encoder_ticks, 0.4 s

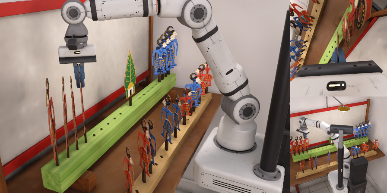R joints -39 26 69 1 86 -89, 508 364 1145, -2 0 -100, 79 62 -1, 2. Torso joints 447. Base. Camera -90 1073 1468, 42 -82 -38, -89 -46 0
1606,2339,2836,2056,3024,1032,2,447,0,0,2048

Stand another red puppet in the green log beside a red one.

1607,2339,2855,2056,3004,1032,0,447,0,0,2048
